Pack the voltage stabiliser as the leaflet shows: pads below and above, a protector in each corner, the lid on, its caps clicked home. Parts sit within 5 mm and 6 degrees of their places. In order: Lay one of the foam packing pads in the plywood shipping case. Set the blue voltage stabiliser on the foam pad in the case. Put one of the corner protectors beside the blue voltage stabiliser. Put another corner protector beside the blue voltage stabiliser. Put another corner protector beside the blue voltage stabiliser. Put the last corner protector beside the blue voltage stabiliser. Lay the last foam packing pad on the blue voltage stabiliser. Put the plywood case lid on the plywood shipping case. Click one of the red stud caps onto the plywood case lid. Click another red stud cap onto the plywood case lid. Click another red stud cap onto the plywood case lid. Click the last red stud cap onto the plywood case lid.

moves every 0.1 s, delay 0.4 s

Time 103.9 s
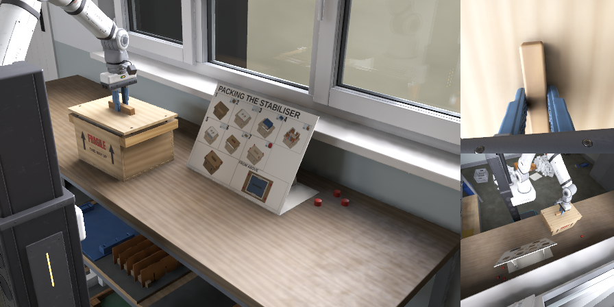C526 R411646627501600500433501425022e381536556

R500506500
hold
hold
hold
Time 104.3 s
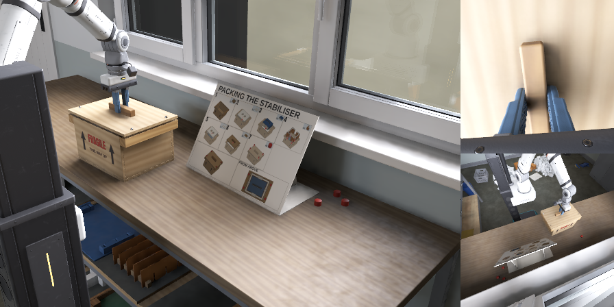C526 R411648627501600500433500425022e381537557

R500501500500500500518
hold
hold
hold
hold
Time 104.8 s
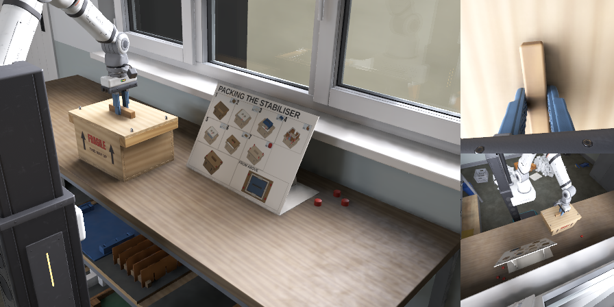C526 R411649627501600500433501425023e381537557

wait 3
R500489500
R500476501501500500503
R502464509502502501500
R504460520502504503500
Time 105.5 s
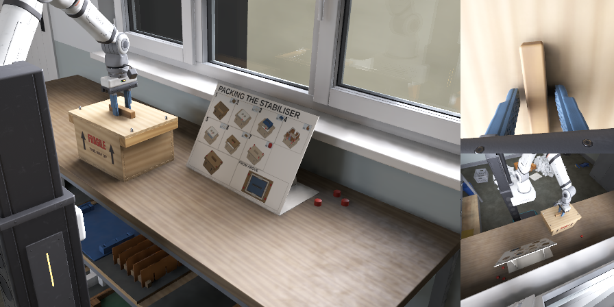C526 R411649627501600500433501425040e381537557

R508468536503507504500
R511481548505509505500
R512491555506509505500
R513497556506509505500
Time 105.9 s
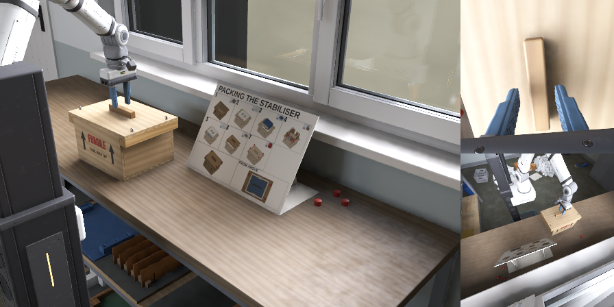C526 R412638630500600502432501427043e380535554

R512505555507510505500
R512514554507510505500
R512525550507510505500
R510534545508511504500
